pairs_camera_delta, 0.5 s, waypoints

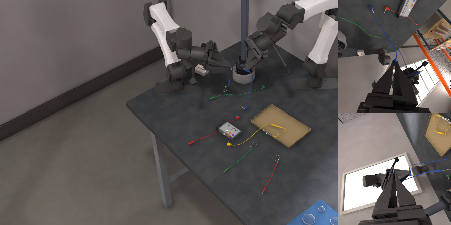R 217 -172 1668, 98 15 -16, 3 62 79, 4. L 302 -169 1715, -67 51 53, -51 20 -84, 6. Camera 1343, -9 -70 -70

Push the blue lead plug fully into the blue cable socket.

R: position x=+75 y=-65 z=+43 rotation rx=-4.2 ry=-14.7 rz=-17.0 grip=-4 | L: position x=+64 y=-46 z=-39 rotation rx=-19.8 ry=+1.6 rz=+15.8 grip=-6
